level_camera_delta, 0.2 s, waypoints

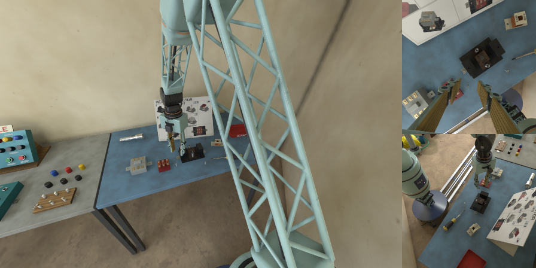R -139 612 636, -1 100 0, 91 1 -42, 55. Base. Head -20 38. Camera 725, 0 61 79, 100 0 0

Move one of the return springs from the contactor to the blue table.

R533495512500467499476 B500500500
